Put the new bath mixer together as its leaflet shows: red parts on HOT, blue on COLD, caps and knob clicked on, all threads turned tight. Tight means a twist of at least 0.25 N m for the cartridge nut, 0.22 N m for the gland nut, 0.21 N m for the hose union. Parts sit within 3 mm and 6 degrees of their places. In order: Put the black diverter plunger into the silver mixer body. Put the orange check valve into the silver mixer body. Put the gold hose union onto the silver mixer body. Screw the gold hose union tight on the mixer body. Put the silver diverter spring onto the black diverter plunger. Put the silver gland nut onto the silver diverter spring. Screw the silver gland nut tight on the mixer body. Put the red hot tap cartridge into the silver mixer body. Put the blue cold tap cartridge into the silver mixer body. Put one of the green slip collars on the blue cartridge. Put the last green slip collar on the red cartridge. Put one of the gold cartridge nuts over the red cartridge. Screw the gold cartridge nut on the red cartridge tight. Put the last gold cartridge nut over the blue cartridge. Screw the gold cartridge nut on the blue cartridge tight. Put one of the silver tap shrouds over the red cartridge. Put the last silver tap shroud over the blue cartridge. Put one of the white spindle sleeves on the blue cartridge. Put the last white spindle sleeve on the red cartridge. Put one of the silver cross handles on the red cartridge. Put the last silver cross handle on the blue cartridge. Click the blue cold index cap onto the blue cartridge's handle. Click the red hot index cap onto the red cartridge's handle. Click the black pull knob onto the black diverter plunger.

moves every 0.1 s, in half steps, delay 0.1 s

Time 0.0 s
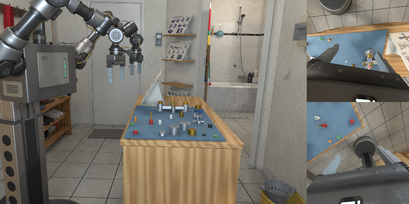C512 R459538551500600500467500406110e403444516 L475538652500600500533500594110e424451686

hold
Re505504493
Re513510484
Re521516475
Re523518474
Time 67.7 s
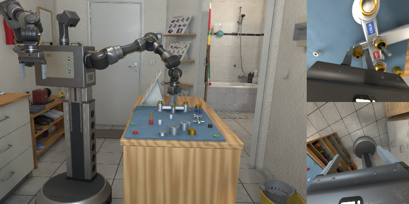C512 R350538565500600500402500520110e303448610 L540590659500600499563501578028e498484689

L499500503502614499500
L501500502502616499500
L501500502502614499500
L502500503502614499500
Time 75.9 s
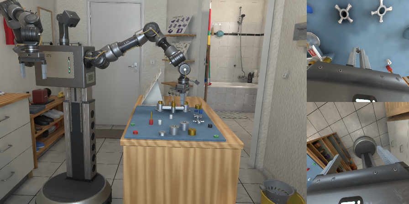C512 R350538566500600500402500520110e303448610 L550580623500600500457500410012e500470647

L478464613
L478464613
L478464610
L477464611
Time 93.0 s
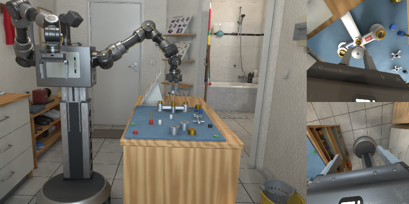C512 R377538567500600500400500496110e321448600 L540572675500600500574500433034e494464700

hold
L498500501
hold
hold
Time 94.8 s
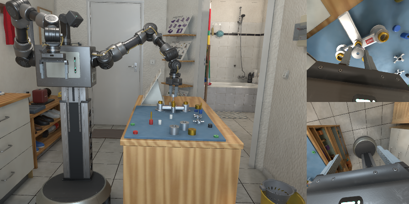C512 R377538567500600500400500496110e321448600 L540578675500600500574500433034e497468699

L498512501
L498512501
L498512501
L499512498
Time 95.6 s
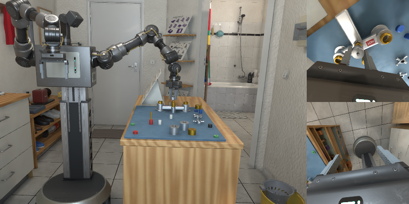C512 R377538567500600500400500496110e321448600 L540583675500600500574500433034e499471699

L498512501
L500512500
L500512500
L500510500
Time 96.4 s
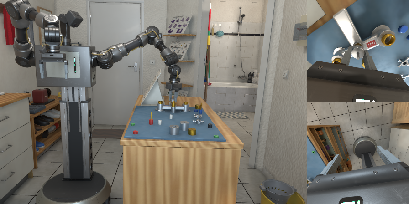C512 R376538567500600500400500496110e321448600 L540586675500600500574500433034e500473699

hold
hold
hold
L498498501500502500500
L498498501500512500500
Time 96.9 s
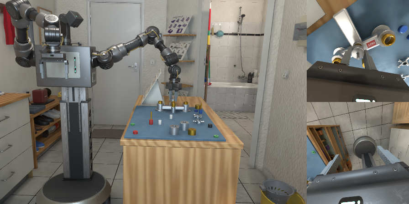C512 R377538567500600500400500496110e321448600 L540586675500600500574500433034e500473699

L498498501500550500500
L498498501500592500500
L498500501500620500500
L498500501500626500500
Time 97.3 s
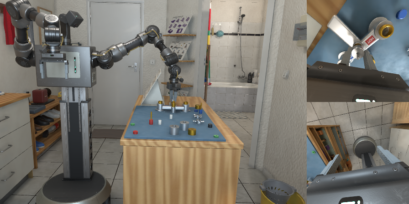C512 R377538567500600500400500496110e321448600 L540586675500600500543500410034e500472697

L498500501500626500500
L498500501500626500500
L498500501500626500500
L498500501500628500500
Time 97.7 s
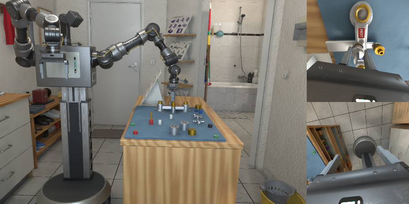C512 R377538567500600500400500496110e321448600 L540586675500600500464500407034e500468691

L498500501498628501500
L498500501499626502500
L498500501500626500500
L498500501500628500500
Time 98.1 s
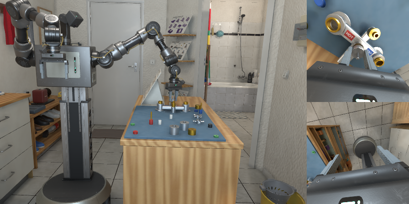C512 R377538567500600500400500496110e321448600 L540586675500600500407500464034e501466684

L498500501501628502500
L498500501501628502500
L498500501500628500500
L498500499501620502500
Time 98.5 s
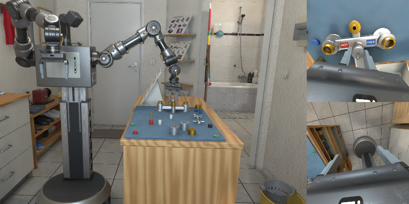C512 R377538567500600500400500496110e321448600 L540586675500600500407500536034e501464677

L498500501501582502500
hold
hold
hold
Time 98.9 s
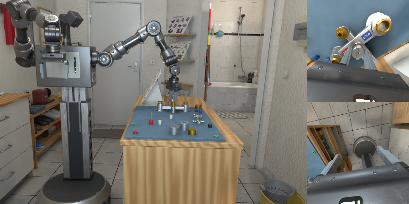C512 R377538567500600500400500496110e321448600 L540586675500600500440500580034e502464672

L498500499501498502511
L496500499501488502500
L498500499500450500500
L500498500500408500500e496502535
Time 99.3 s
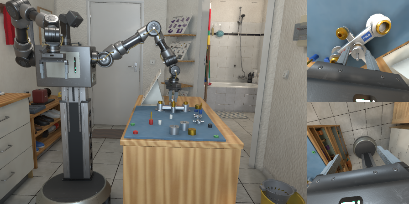C512 R377538567500600500400500496110e321448600 L540587675499600500438500579045e502464672

L500498500500382500500
L500498500500374500500
L500498500502372499500
L500500500502372499500
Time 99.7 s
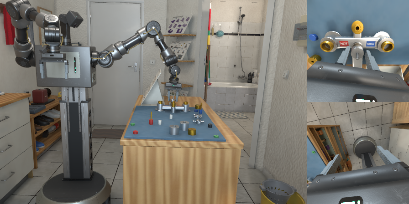C512 R377538567500600500400500496110e321448600 L540586675499600500401500513045e501464679

L500500500500372500500
L500500500500374500500
L499498502500372500500
L499498502502374499500
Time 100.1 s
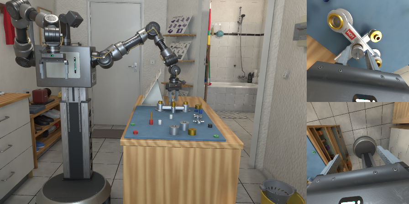C512 R377538567500600500400500496110e321448600 L540587675499600500424499436045e501466685

L498500501502374499500
L499500498500372500500
L499500498500372500500
L500498500500372500500
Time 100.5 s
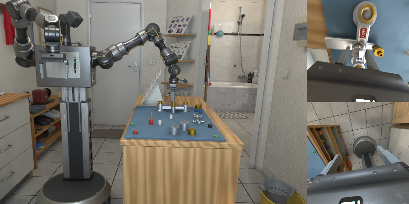C512 R376538567500600500400500496110e321448600 L540587675500600500495500400045e500468692

L500500500501372502500
L500500500501372502500
L500500500501372502500e502526533
L500500500502374499500
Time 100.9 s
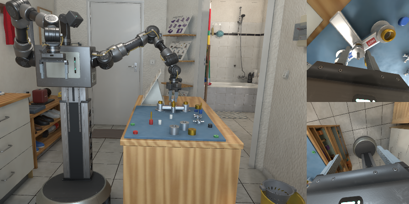C512 R377538567500600500400500496110e321448600 L540586675499600499571500430045e500472698

L498500501502372499500
L498500501502372499500
L498498501500374500500
L500498500500374500500
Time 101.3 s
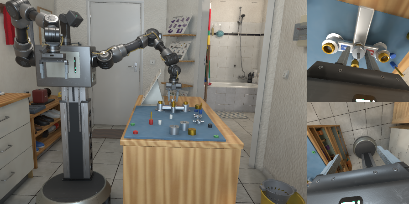C512 R377538567500600500400500496110e321448600 L540587675500600500600500505045e500477703

L500500500501374502500
L500500500501372502500
L500500500501374502500
L500500500502374499500
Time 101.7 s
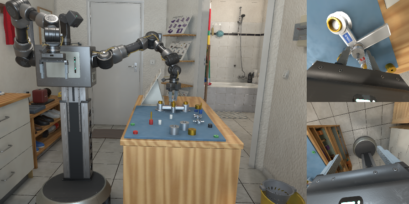C512 R377538567500600500400500496110e321448600 L540586675499600500564501577045e500481708

L500500500502374499500
L498500501502380499500
L498500501500416500500
hold
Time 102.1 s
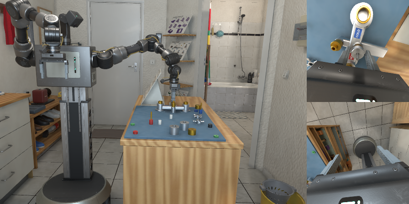C512 R377538567500600500400500496110e321448600 L540587675500600500490500599045e500486711

L500498500
hold
hold
L500500500500502500460
L500500500500512500460
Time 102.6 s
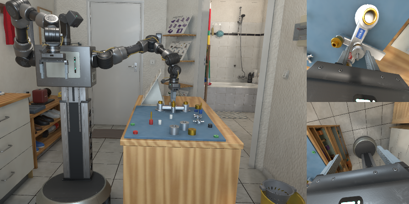C512 R377538567500600500400500496110e321448600 L540586675500600500481500598045e500487712

L500500500500548500460
L498500501500590500500
L498500501498618501490
L500500500498624501490
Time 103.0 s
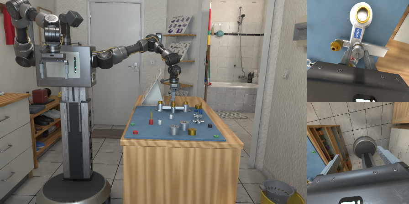C512 R377538567500600500400500496110e321448600 L540586675500600500509500600035e500485710

L499500498500624500490e499478484
L499500498500624500500
L498500499500624500500
L498500499498626501500
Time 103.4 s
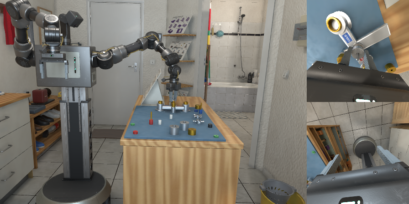C512 R377538567500600500400500496110e321448600 L540587675500600500578500562035e500481707

L498500499498624501500
L498500499500624500500
L498500499500626500500
L498500499500626500500
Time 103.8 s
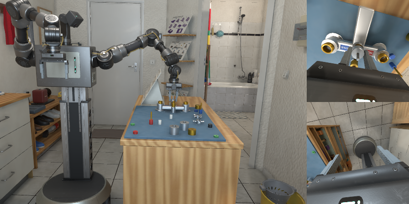C512 R377538567500600500400500496110e321448600 L540587675500600500599500487035e500476703

L498500499500624500500
L496500499500624500500
L496500499498626501500
L496500499498624501500
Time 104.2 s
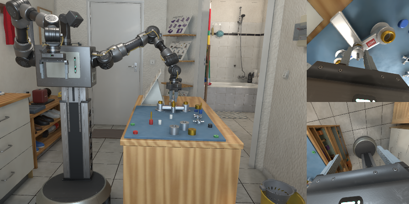C512 R377538567500600500400500496110e321448600 L540587675500600500558500418035e500472697

L496500499498626501500
L496500499500624500500
L496500499500624500500
L496500499500624500500
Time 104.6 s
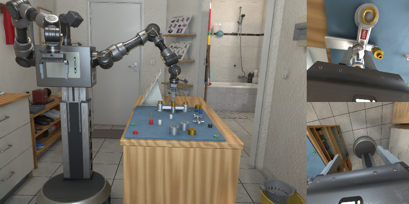C512 R377538567500600500400500497110e321448600 L540587675500600500480500402035e500468691

L496500499500626500500
L496500501501624502500e502492472
L496500501501624502500
L496500501501624502500
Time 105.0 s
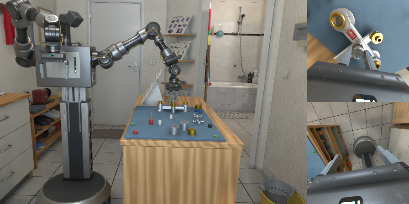C512 R377538567500600500400500496110e321448600 L540587675500600500421500439035e501466685

L496500501498624501500
L496500501498624501500
L496500501501624502500
L498500501500624500500
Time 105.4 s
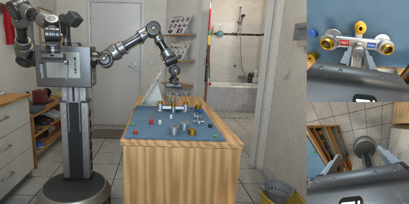C512 R377538567500600500400500496110e321448600 L540587675500600499403500525035e501465679

L498500501500624500500
L498500501500616500500
L498500501500578500500
L498500501500538500500
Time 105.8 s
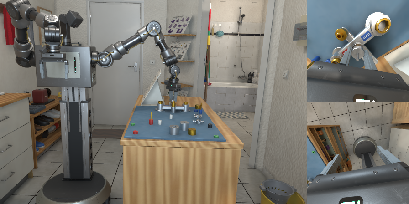C512 R377538567500600500400500496110e321448600 L540587675500600500450500587035e502464672

hold
hold
hold
L498500501500496500510
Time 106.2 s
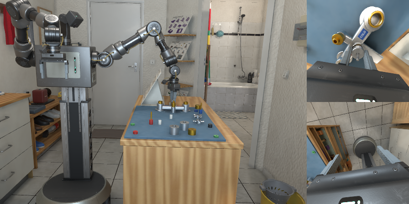C512 R377538567500600500400500496110e321448600 L540587675500600500465500594035e502464670

L498500501500488500500
L498500501500450500500
L500498500500410500500
L500498500500384500500
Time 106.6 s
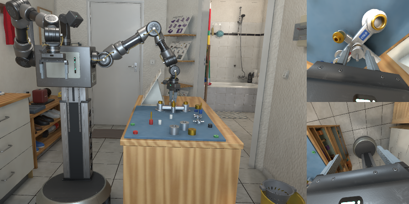C512 R376538567500600500400500496110e321448600 L540587675500600500448500585045e502464671

L500498500500378500500
L500500500502376499500
L500500500502376499500
L500500500500376500500e498508540
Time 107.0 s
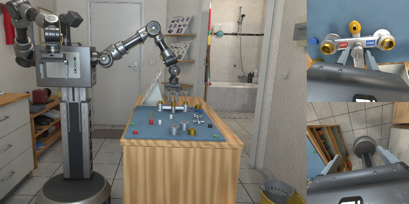C512 R377538567500600500400500496110e321448600 L540587675500600500403500523045e501465677

L500498500500376500500
L500498500500376500500
L500498500500374500500
L500500500500374500500
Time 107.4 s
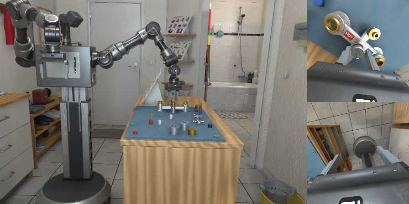C512 R377538567500600500400500496110e321448600 L540587675500600500416500445045e501466684

L500500500502376501500
L500500500502376501500
L500500500502376499500
L498500501500376500500
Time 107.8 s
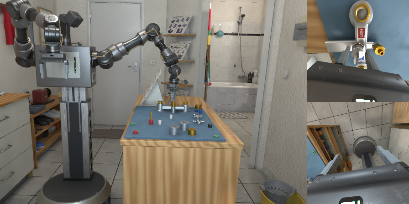C512 R377538567500600500400500496110e321448600 L540587675499600500483500402045e501468690

L498498501500376500500
L498498501500378500500
L500498500502378499500
L500500500502376499500e500526534
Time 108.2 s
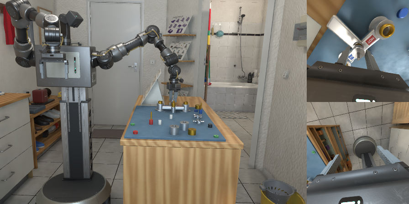C512 R377538567500600500400500496110e321448600 L540587675500600500559500419045e500472697

L500500500500376500500
L499500498500376500500
L498500501501376502500
L500500500501376502500
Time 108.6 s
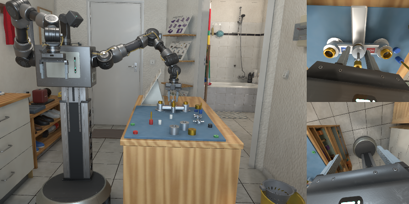C512 R377538567500600500400500496110e321448600 L540587675500600500599500488045e500476703

L500500500500376500500
L500500500502376499500
L500500500502376499500
L499500498500378500500
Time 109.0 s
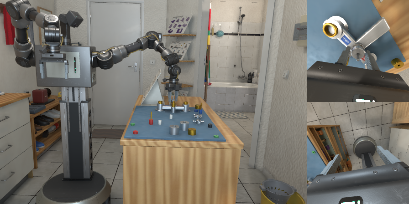C512 R377538567500600500400500496110e321448600 L540587675500600500577500564045e500481707

L499498498500378500500
L498498501500376500500
L498500501501382502500
L500500500500420500500
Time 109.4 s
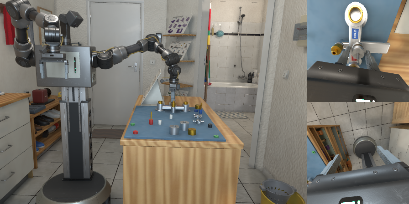C512 R377538567500600500400500496110e321448600 L540587675500600500508500600045e500485711

L500500500500464500500
hold
hold
hold
L500500500500502500460
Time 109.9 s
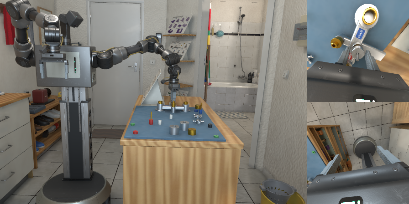C512 R377538567500600500400500496110e321448600 L540587675500600500483500598045e500488712

L500500500500512500460
L500500500500550500460
L500500500500590500463
L500500500500616500500
